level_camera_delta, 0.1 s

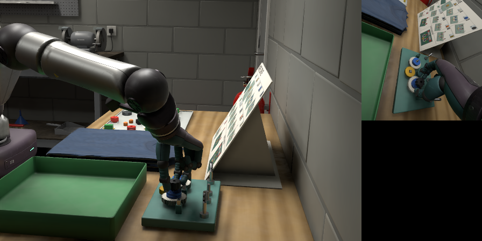R -9 336 851, -1 100 0, 54 0 84, 33, tips 15 23 125, 24 71 125, 6 71 125, -10 40 66, -21 39 59. Base. Camera 412, 0 24 97, 100 -2 0

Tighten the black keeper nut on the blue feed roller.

R500500500500500500495t500505500i500496500m500497500r500500499l500500500 B500500500
